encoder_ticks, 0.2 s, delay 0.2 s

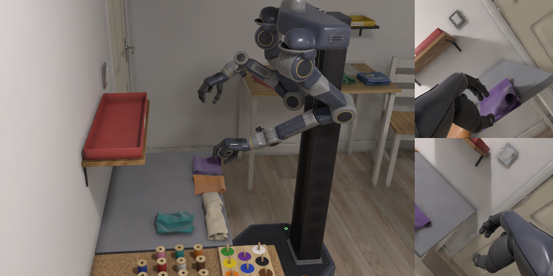R joints 27 -24 8 138 41 -76 -45, 334 -231 215, 25 6 -97, 93 25 26, 40, tips 15 19 124, 24 74 125, 6 74 125, -10 41 66, -21 39 60. L joints 19 -46 -34 92 24 22 -44, 304 15 46, 54 -6 -84, -84 8 -54, 35, tips 15 -22 125, 24 -71 126, 6 -72 126, -10 -40 66, -22 -39 60. Torso joints 652. Base. Camera 515 1616 942, -8 -89 -44, -100 9 0
2355,1769,2139,3618,2510,1182,1541,40,15,19,124,24,74,125,6,74,125,-10,41,66,-21,39,60,2260,1527,1660,3094,2316,2297,1546,35,15,-22,125,24,-71,126,6,-72,126,-10,-40,66,-22,-39,60,652,0,0,2048

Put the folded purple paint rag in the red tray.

2355,1770,2139,3618,2510,1183,1541,40,15,20,124,24,74,125,6,75,125,-10,41,65,-21,39,60,2263,1550,1638,3035,2312,2348,1560,34,15,-23,125,24,-71,126,6,-72,126,-10,-40,66,-21,-39,59,652,0,0,2048
